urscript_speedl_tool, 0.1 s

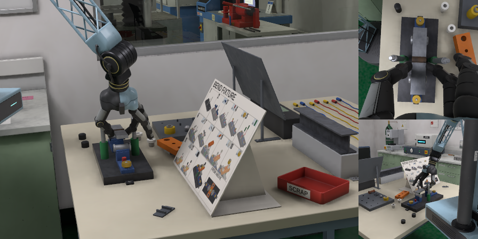R -214 524 1736, -10 90 41, 97 0 24, 28, tips 0 -26 175, 30 95 176, 0 26 178, -30 94 176. Base. Camera 642, -1 27 96, 100 4 0

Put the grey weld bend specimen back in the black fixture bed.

speedl(in_tool([-0.031, 0.003, 0.044, 0.00, 0.00, 0.00]), a=5)
rq_move(232)
set_thumb([0.000, -0.170, 0.080])
set_index([0.000, 0.000, 0.000])
set_middle([0.000, 0.260, 0.150])
set_ring([0.000, 0.000, 0.000])
set_base([0.000, 0.000, 0.00])
